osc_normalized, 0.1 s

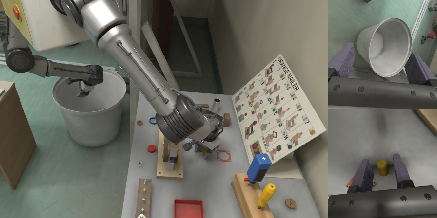R 368 -465 20, 0 1 -100, -12 99 1, 39. L 161 236 -12, -25 65 -72, 38 75 54, 94. Base. Camera -253 -875 891, 50 54 -67, 78 -62 8

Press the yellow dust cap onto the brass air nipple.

[0.001, 0.001, -0.008, -0.003, -0.003, 0.001, 0.34, 0.000, 0.000, 0.000, 0.000, 0.000, 0.000, -1.00, 0.000, 0.000, 0.000]
